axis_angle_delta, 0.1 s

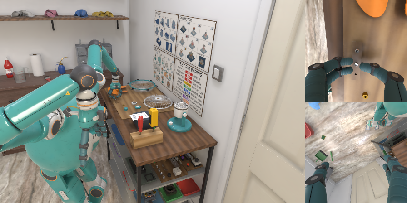R 298 -381 380, 2 0 -100, 0 100 0, 126, tips 0 -75 146, 12 74 147, -12 74 147. L 18 678 29, -4 -1 -100, 85 53 -4, 13, tips 0 16 130, 12 -14 130, -12 -14 131. Base. Camera 557 -901 821, -12 89 -44, 99 15 3

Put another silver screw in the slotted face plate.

right position: 0.0 0.0 0.0; index: 0.0 0.0 0.0; middle: 0.0 0.0 0.0
left position: 0.0 -0.1 -1.0; rotation: -0.88 -0.33 -0.35 0.2; gripper: 1.3; thumb: 0.0 0.0 0.0; index: 0.0 0.0 0.0; middle: 0.0 0.0 0.0
base: 0.0 0.0 0.0
